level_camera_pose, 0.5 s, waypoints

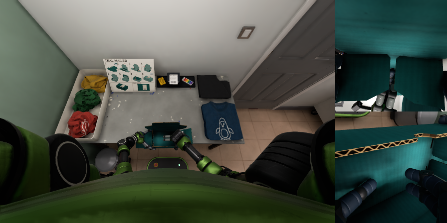R 4 987 231, -53 83 16, -85 -52 -11, 40, tips 0 -29 145, 12 28 147, -12 28 147. L -111 993 225, 82 57 1, -1 -1 100, 126, tips 0 78 143, 12 -72 145, -12 -75 146. Base. Head 0 65. Camera 1022, 0 90 43, 100 0 0
R501747308447583516415448489040t500500500i500500500m500500500 L472748306582557501499499600126t500500500i500500500m500500500 B500500500 E500500

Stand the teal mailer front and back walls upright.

R501749307446583516416447489062t500477501i500501500 L472747307582557500500500600120t500493503i500508502m500499499 E500499
